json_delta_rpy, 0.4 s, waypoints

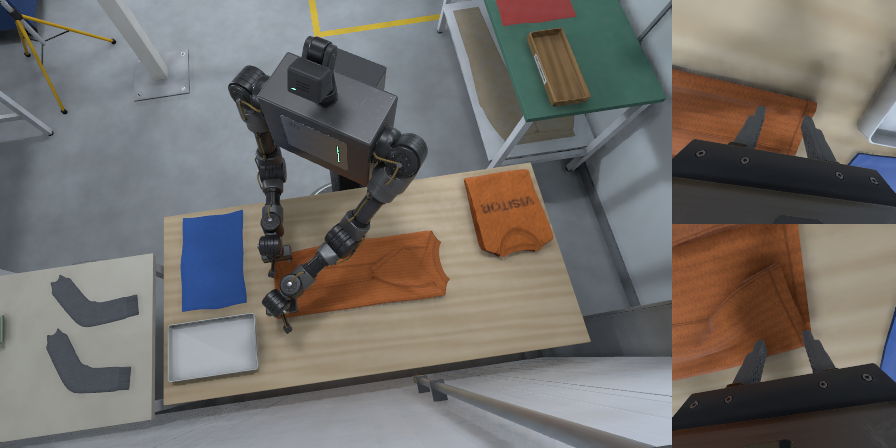R 423 -54 45, 1 0 -100, 59 -81 0, 51. L 585 64 45, 0 1 -100, 59 -81 0, 51. Base. Camera 616 380 1590, -26 -19 -95, -47 88 -5

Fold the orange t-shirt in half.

{"right": {"position": {"x": -0.9, "y": -1.3, "z": -22.2}, "rotation": {"roll": 0.0, "pitch": 0.0, "yaw": 0.1}}, "left": {"position": {"x": 1.0, "y": -0.9, "z": -21.6}, "rotation": {"roll": -0.3, "pitch": 0.0, "yaw": -0.1}}, "base": {"forward": 0.2, "left": 0.0, "turn_left": 0.0}}
